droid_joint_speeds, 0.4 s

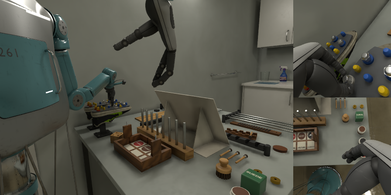R joints 84 18 -70 82 -84 95 -115, 413 -6 423, -72 23 -65, 69 19 -70, 96, tips 15 -12 123, 21 106 124, 4 106 125. L joints 1 7 69 110 -24 -90 44, 106 646 184, 0 0 -100, 46 -89 0, 12, tips 15 -27 124, 15 -66 126, 6 -43 74. Torso joints 478. Base. Camera 482 -394 416, -13 97 -18, 99 13 -4

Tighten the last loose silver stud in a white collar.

[0.00, -0.01, 0.00, -0.02, 0.00, 0.00, -0.01, 0.00, 0.000, 0.000, 0.000, 0.000, 0.000, 0.000, 0.000, 0.000, 0.000, 0.10, 0.01, -0.01, -0.07, -0.19, -0.05, 0.18, 0.88, 0.000, 0.000, 0.000, 0.000, 0.000, 0.000, 0.000, 0.000, 0.000, 0.000, 0.000, 0.000, 0.000]
